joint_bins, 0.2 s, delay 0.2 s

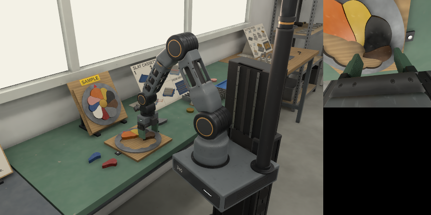R joints 76 23 126 0 31 -1, 149 -350 44, 0 0 -100, -97 -26 0, 79. Torso joints 514. Base. Camera 753 708 755, -49 -76 -43, -84 55 -2

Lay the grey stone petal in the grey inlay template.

151 137 110 128 137 131 245 128 128 128 128
